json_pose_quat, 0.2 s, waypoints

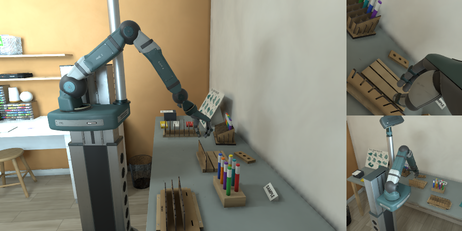R -47 580 157, 0 0 -100, -16 99 0, 14, tips 15 32 124, 21 61 125, 4 61 125. Base. Camera 986 494 534, -97 -6 -26, -5 100 -2
{"arm": {"position": [-0.047, 0.580, 0.157], "rotation": [0.000, 0.078, -0.997, 0.001], "gripper": 0.014, "thumb": [0.015, 0.032, 0.124], "index": [0.021, 0.061, 0.125], "middle": [0.004, 0.061, 0.125]}, "base": [0.000, 0.000, 0.000]}

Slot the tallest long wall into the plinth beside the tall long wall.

{"arm": {"position": [-0.046, 0.581, 0.113]}}
